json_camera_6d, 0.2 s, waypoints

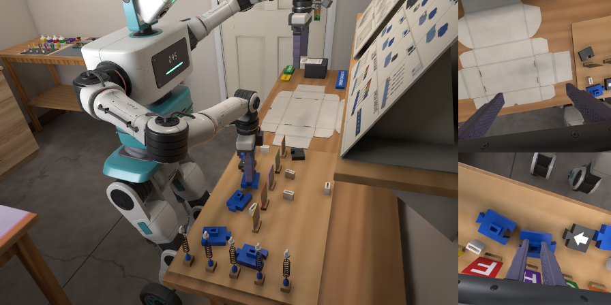R 67 72 1040, 8 82 56, 19 -57 80, 23. L 265 -349 1214, 8 82 56, -37 55 -75, 128. Base. Camera 700, -8 -82 -56
{"right": {"position": [0.067, 0.072, 1.040], "rotation": [-0.978, -0.039, 0.204, 0.190, -0.566, 0.802], "gripper": 0.023}, "left": {"position": [0.265, -0.349, 1.214], "rotation": [0.927, 0.145, -0.345, -0.365, 0.548, -0.752], "gripper": 0.128}, "base": [0.000, 0.000, 0.000]}

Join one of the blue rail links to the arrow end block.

{"right": {"position": [0.067, 0.069, 1.039], "rotation": [-0.995, 0.041, 0.091, 0.052, -0.567, 0.822], "gripper": 0.000}, "left": {"position": [0.265, -0.349, 1.214], "rotation": [0.927, 0.145, -0.345, -0.365, 0.548, -0.752], "gripper": 0.128}, "base": [0.000, 0.000, 0.000]}
